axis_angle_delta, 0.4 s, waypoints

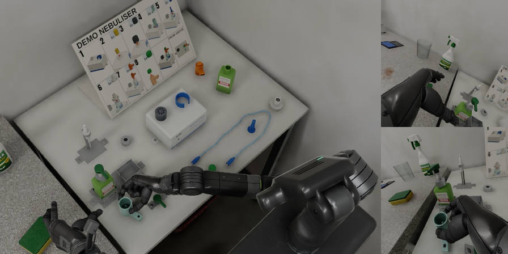R 431 120 51, 3 79 -61, 100 -4 0, 23, tips 15 19 125, 16 71 126, 6 43 75, -10 40 66, -21 39 60. L 439 262 232, 53 -63 -57, -77 -64 0, 96, tips 15 12 123, 21 -106 124, 4 -106 125, -13 -107 122, -28 -104 102. Base. Camera -25 366 1322, 35 -39 -85, -69 -73 5

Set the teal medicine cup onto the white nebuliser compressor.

right position: 0.2 -0.6 2.5; gripper: 0.6; thumb: 0.2 2.1 -0.5; index: 0.3 -2.1 -0.6; middle: 0.0 0.0 -0.3; ring: 0.0 0.0 -0.3; little: 0.0 0.0 -0.3
left position: 0.0 0.0 0.0
base: 0.0 0.0 0.0
